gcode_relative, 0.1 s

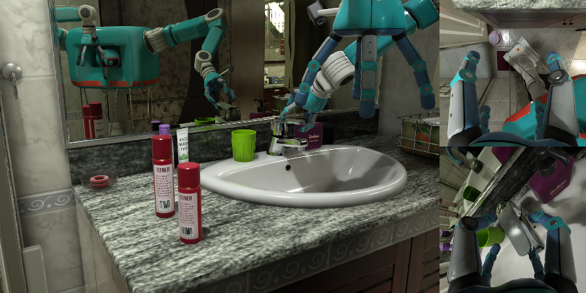R 417 -699 1113, 52 -54 -66, -46 48 -75, 70, tips 0 -42 123, 42 0 123, 0 42 124, -41 0 124. L 286 -54 1250, 0 0 -100, 0 -100 0, 126, tips 0 73 123, 73 0 123, 0 -73 123, -73 0 123. Camera 325 455 1315, 26 -93 -25, -96 -27 -1

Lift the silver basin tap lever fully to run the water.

T1 G91 G1 X1.0 Y-0.7 Z10.1 A0.0 B0.0 C0.0 S70.2
